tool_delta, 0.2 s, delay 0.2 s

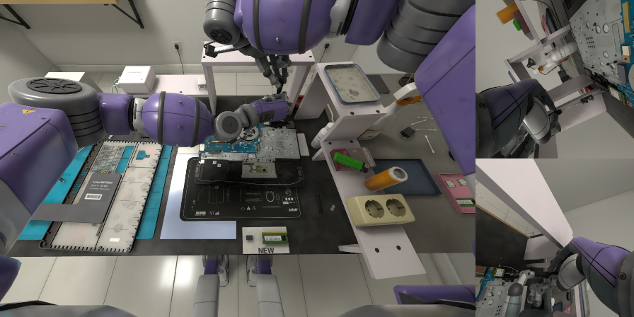R 117 300 395, 50 82 -28, 51 -2 86, 5, tips 15 37 124, 24 56 124, 7 59 124, -10 43 56. L 126 356 402, 29 14 95, -96 5 29, 0, tips 17 -38 107, 19 -56 109, 7 -44 64, -10 -42 57. Base. Head 0 63. Camera 500, 0 89 46, 100 0 0

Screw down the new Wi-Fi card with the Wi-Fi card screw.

R503500505506499507495t505523491i499497499m499486493r500500500 L505499501509501501501t504473478i507528476m500499498r500499500 E500499
